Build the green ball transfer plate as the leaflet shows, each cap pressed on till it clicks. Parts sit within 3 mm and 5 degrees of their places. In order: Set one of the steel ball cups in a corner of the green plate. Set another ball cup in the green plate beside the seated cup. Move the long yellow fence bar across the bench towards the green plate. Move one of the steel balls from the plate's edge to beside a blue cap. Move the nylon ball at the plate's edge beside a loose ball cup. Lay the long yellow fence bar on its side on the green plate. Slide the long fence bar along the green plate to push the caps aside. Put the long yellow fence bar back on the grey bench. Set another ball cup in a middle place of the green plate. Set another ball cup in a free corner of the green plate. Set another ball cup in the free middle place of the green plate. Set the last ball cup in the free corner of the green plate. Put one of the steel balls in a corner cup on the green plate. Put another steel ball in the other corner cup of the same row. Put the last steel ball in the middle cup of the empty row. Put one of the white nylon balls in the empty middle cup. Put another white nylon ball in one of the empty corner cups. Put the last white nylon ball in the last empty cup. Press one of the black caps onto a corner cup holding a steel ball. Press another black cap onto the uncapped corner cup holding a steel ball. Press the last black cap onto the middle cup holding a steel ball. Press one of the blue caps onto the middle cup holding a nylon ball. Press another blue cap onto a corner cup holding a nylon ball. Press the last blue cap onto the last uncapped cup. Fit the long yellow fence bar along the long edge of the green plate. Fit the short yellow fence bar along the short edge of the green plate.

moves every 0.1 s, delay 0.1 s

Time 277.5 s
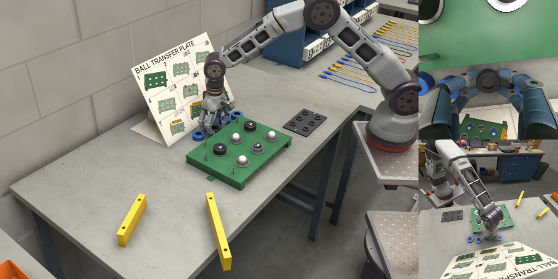C535 R506714576500600500430500428037t518473647i518526647m482526647r482474647e585601569

Rt500502500i500498500m500499500r500502500
Rt500500501i500499500m500499500r500502500
Rt500509497i500486495m500487496r500515495
Rt500520492i500471488m500472488r500529487
Rt500524489i500466483m500467484r500534483
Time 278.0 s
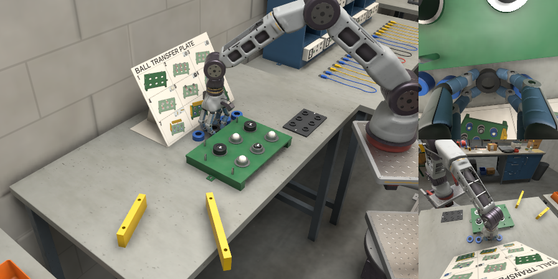C535 R506714576500600500430500428026t519479646i518521646m482520645r482480646e585601569

Ri500467484
R500498500t499521491
R500488500500499499500
R501475498
R505461494500499500500
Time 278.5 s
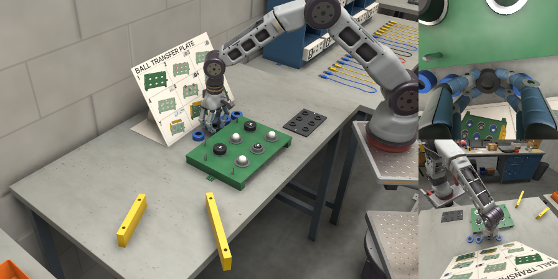C535 R506709576500600500431500428024t519480645i518520645m482519645r482480645e587599569

R510454489500499500500
R520459479500498500500
R529472468500497500500
R536485461
R538494458500498500500
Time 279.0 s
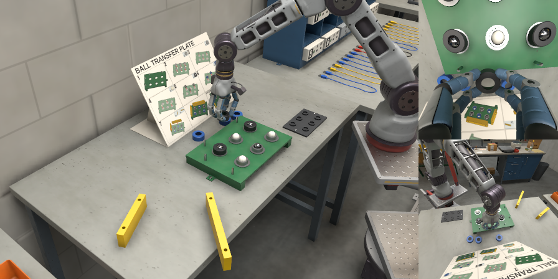C535 R517692563499600500434500425024t519480645i518520645m482519645r482480645e601585563

R539499457500498499500
R539500457500498499500
R539502459
R537504461499499500500
R528511470499498500500
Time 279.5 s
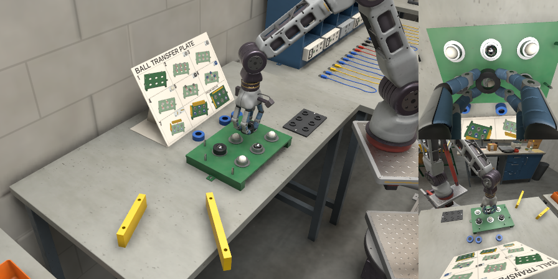C535 R537693542500600500436500423024t519480645i518520645m482519645r482480645e614577554

R518515480
R509512491500499499500
hold
hold
R499500500
